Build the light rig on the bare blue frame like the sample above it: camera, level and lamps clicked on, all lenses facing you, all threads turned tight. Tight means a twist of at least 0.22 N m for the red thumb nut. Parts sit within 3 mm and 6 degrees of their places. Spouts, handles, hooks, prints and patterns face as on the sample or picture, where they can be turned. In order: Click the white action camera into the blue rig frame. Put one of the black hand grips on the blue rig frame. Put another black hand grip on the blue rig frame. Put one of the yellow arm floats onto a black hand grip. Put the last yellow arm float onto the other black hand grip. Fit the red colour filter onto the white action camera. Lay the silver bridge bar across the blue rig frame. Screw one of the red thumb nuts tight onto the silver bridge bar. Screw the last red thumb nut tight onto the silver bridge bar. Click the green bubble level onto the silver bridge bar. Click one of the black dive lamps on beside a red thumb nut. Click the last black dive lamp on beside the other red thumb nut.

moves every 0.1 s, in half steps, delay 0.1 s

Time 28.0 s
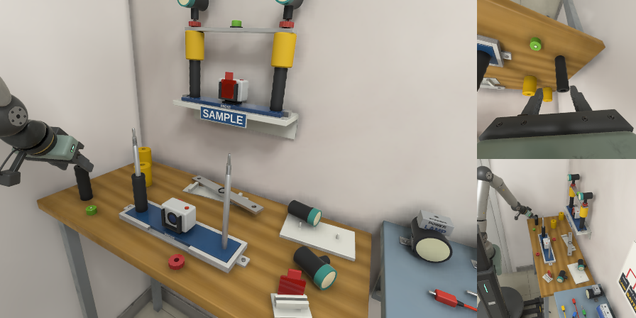C522 R399570393502573568400500503054e402451304

hold
hold
hold
hold
R501518511
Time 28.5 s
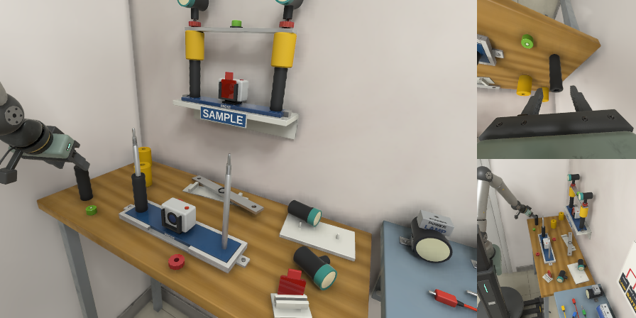C522 R398570394502573568400500503054e401452304

R501536521
R502544527
R500540526
R500536523
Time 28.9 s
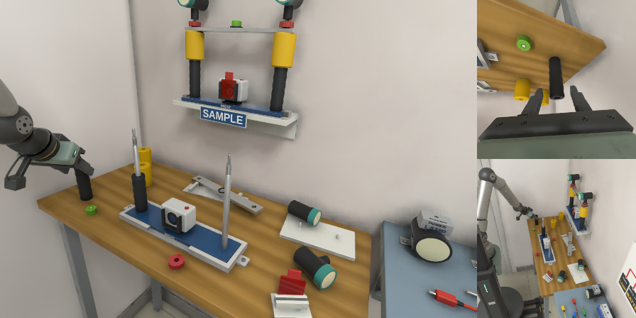C522 R399578398502573568400500503054e400458313

R501530518
R501516511
R499504504
hold
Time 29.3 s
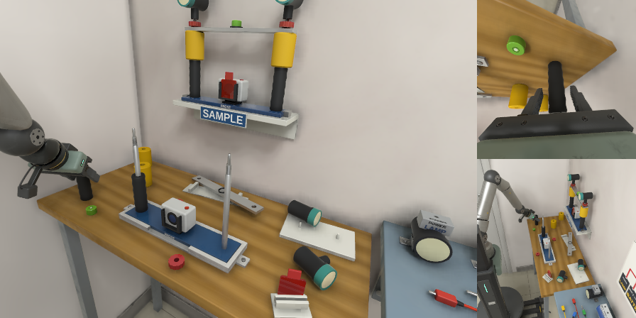C522 R399583402502573568400500503054e400461317

R501500498501500498460
R501500498501500498460
R500500500500500500460
R500500500500500500490
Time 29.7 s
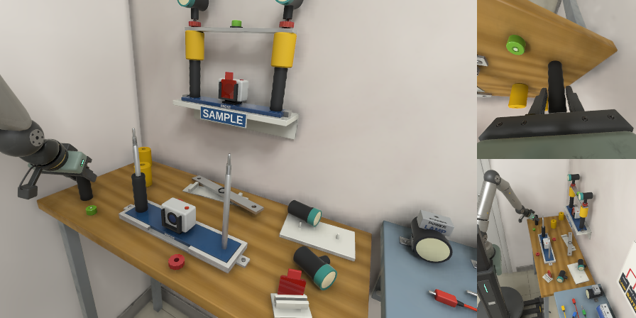C522 R399583401502573569400500503031e399461317

R500500500500500500490
R500500500500500500490
hold
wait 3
R499480502
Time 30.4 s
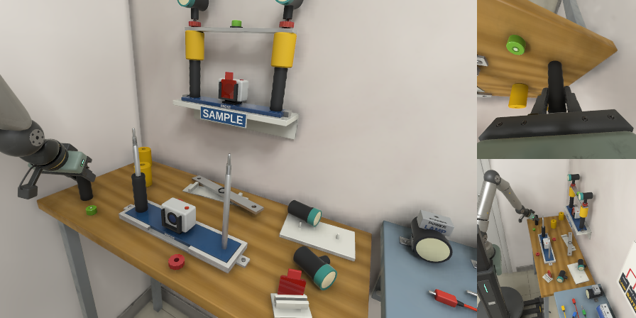C522 R399583402502573568400500503031e399461317

R500458500
R507446491502498504500
R522442482505498504500
R543440465508496506500
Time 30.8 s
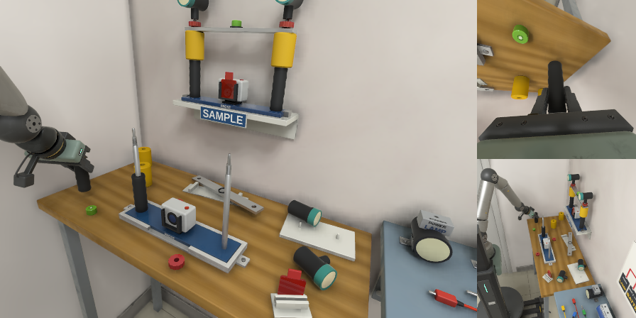C522 R401572400500572570400499502031e404454310

R557444451509494507500
R569446445509494507500
R569446448511494506500
R572448450511496506500
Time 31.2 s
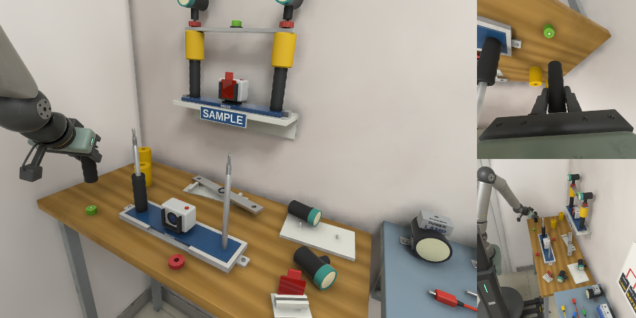C522 R415560388494566575400493497031e423443297

R576450453509496507500
R577450457508496506500
R581450459506496505500
R581452462
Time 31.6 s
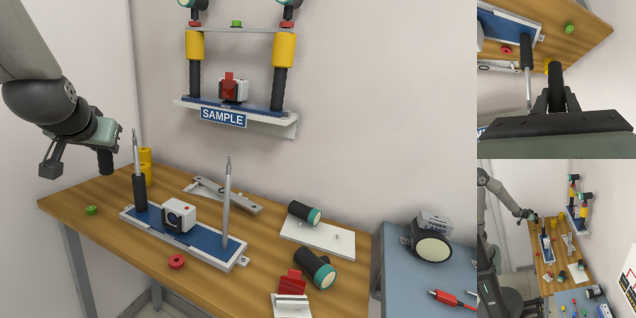C522 R433548378488560579401489494031e433438281

R584454464502500501500
R588454470501502498500
R589456471498502499500
R591458472495504496500
